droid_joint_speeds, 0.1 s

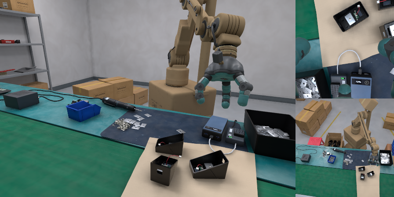R joints -71 34 118 -7 66 159, 282 637 187, 24 34 -91, 9 -94 -33, 98, tips 0 -60 120, 51 29 120, -51 30 120. Torso joints 5. Camera 656 980 342, -37 -87 -32, -92 38 2

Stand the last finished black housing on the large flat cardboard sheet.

[0.00, 0.00, 0.00, 0.00, 0.00, 0.00, 0.10, 0.000, -0.035, 0.001, 0.031, 0.018, 0.001, -0.029, 0.017, 0.001, 0.000]
